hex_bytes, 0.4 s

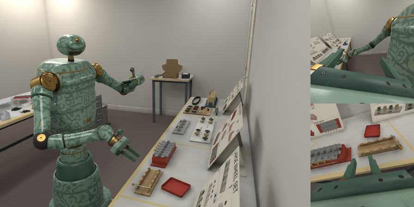R -104 593 1039, 80 52 -28, -33 0 -94, 36. L -210 312 1443, -42 7 -91, -87 25 42, 110. Base. Camera 1469, 0 28 96, 100 1 0

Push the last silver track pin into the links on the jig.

7CED048EE800800800AC5800800800800800800000800800800
